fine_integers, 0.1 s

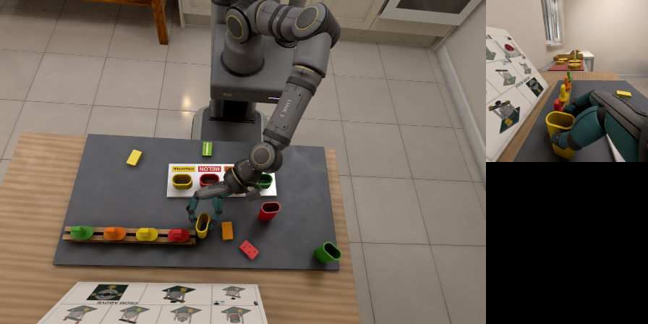R 627 -90 81, 72 -16 -68, -22 -98 0, 24, tips 13 19 105, 20 55 106, 5 56 105. Base. Camera 805 -59 782, -44 8 -90, -2 100 10
62676,-8960,8096,27816,-3030,12210,2376,1274,1929,10498,2016,5537,10563,530,5593,10546,0,0,0

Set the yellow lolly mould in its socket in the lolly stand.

62420,-9132,10658,28059,-2310,12316,770,1302,2687,10308,1999,5552,10536,530,5380,10373,6,11,0
